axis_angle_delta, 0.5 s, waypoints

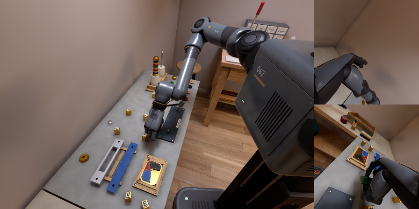R 403 -147 924, -2 -2 -100, 44 90 -3, 10, tips 17 27 108, 25 63 109, 6 44 69, -13 41 62. L 518 308 1288, 45 -88 -16, -86 -47 19, 96, tips 17 13 122, 29 -106 123, 6 -107 125, -18 -107 121. Base. Camera 406 326 1519, 0 -76 -65, -100 -4 5

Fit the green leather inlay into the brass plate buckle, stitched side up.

right position: 0.0 6.5 0.0; rotation: -0.01 -0.04 -1.00 36.1; gripper: 0.8; thumb: 0.1 0.1 0.0; index: 0.0 -0.2 -0.1; middle: 0.0 0.0 0.1; ring: 0.0 0.0 0.0
left position: 0.0 0.0 0.0; rotation: -0.73 -0.35 0.58 0.1
base: 0.0 0.0 -0.1
